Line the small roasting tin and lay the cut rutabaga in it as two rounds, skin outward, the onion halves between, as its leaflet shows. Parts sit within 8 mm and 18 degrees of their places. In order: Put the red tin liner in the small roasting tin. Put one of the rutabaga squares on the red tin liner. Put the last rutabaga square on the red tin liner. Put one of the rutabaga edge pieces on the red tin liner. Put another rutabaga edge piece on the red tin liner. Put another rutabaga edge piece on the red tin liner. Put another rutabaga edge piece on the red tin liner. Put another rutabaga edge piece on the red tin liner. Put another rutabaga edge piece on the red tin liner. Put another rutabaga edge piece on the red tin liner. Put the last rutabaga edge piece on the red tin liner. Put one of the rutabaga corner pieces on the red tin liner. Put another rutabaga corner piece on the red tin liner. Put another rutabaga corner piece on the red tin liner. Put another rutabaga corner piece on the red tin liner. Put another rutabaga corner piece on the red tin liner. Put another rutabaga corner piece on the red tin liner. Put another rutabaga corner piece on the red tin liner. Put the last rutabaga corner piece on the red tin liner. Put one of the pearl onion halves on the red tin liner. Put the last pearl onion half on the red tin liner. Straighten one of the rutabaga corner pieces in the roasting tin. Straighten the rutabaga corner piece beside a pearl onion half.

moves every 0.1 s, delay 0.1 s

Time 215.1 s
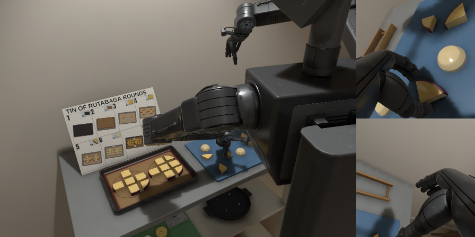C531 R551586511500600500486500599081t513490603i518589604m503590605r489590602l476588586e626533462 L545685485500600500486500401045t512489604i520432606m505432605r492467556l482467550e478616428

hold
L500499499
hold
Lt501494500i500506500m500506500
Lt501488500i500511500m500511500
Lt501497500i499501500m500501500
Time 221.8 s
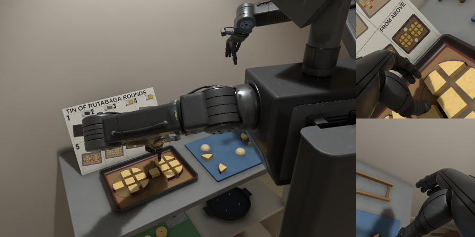C531 R551586511500600500486500599081t513490603i518589604m503590605r489590602l476588586e627534462 L470675469499600500537500407037t512485604i520436606m505436605r492466554l482466548e448592392

L571496517500523499500l500500501
L571497517500522499500l501501501
L571498517500522500500e519517538
L571499517500522500500e522516540
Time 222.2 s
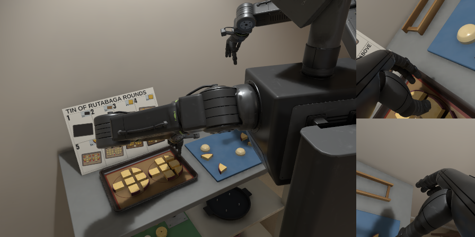C531 R551586511500600500486500599081t513490603i518589604m503590605r489590602l476588586e627533462 L496674476499600500508500400037t512485604i520436606m505436605r492466555l482467549e452597402

L571498518501523500500e525514542
L571499518500523500500e528513542
L571499517500522499500e532512543
L571500517500522499500e535510543
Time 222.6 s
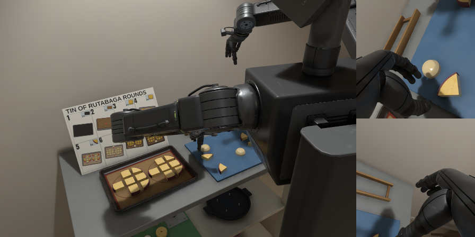C531 R551586511500600500486500599081t513490603i518589604m503590605r489590602l476588586e626533462 L516674482499600500486500401037t512485604i520436606m505436605r492466555l482467550e459602416

L571500517501522499500e539508543
L571500518501522500500
L571501517501522500500
L571503517500522500500
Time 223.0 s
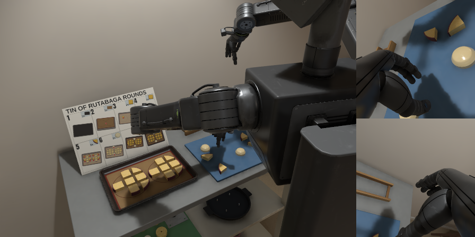C531 R551586511500600500486500599081t513490603i518589604m503590605r489590602l476588586e626533462 L542674489500600500458500409037t512485604i520436606m505436605r492466555l482467550e471605430

L570504517500523500500
L570504517500522500500e558496536
L567504517501521499500e560493533
L559504514501518499500e554493525
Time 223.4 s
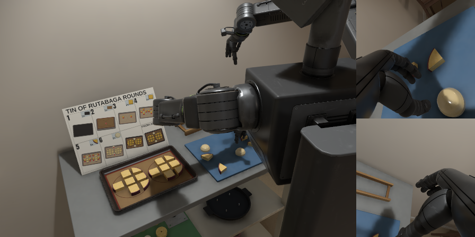C531 R551586511500600500486500599081t513490603i518589604m503590605r489590602l476588586e626533462 L565676495499600500436499423037t512485604i520436606m505436606r492466555l482467550e489606442

L546503511501515499500
L529501507
hold
hold
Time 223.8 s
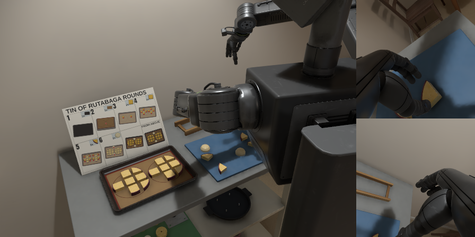C531 R552586511500600500486500599081t513490603i518589604m503590605r489590602l476588586e626533462 L582677499500600500423500436037t512485604i520436606m505436606r492466555l482467550e504604449

hold
L499500499500500500500
L500500499
hold
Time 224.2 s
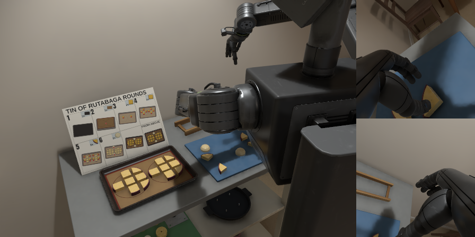C531 R551586511500600500486500599081t513490603i518589604m503590605r489590602l476588586e626533462 L583677500500600501423500436037t512485604i520436606m505436606r492466555l482467550e505604450

hold
L500508498t500504501i500496500m500496500
L499518498
L499524498t500504500
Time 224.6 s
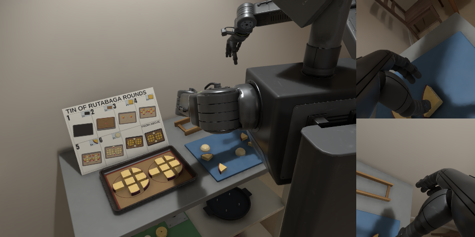C531 R551586511500600500486500599081t513490603i518589604m503590605r489590602l476588586e627533462 L583678500500600500423500437038t512486604i520435606m505436606r492466555l482467550e506604450

L499523499
L500515499
L500508498
hold
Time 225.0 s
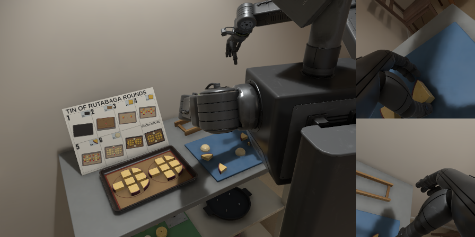C531 R551586511500600500486500599081t513490603i518589604m503590605r489590602l476588586e626533462 L583685500500600500423500437045t512490604i520432606m505432606r492466555l482467550e509608448

hold
hold
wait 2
Lt501493500i500505500m500506500
Lt501488500i500511500m500512500
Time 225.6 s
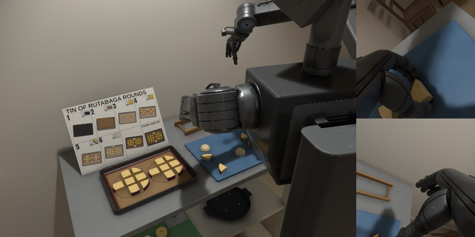C531 R551586511500600500486500599081t513490603i518589604m503590605r489590602l476588586e626533462 L583686500500600500423500437045t512490604i520432606m505432606r492466555l482467550e509609448

Lt500494500i500506500m500506500
Lt500495499i500502499m500502499r500500499
Lt500491498i500500499m500503498r500500497l500500498
Lt501488498i499502499m500505498
